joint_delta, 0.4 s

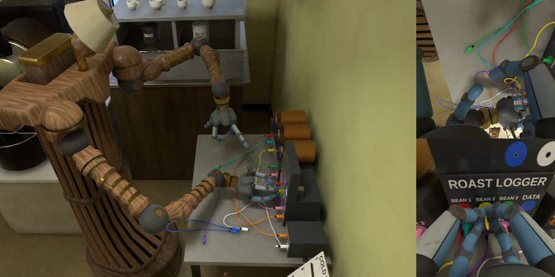R joints 23 65 -108 93 -22 -65 -124, 857 66 108, 96 18 -19, 0 -72 -69, 6, tips 0 -10 177, 12 -3 178, 3 16 178, -12 3 179. L joints 64 95 -93 127 89 -80 -55, 563 261 206, 9 -6 -99, 47 88 -1, 23, tips 0 21 163, 144 0 159, 0 -21 163, -146 0 158. Torso joints 351. Base. Camera 951 -1029 1328, -27 72 -64, 95 31 -5

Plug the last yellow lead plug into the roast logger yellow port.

R486503508468510522503494t500535470i449503450m497448451r552497449 L499499499496501500497501t500500500i502500498m500500500r500500500 B500500500
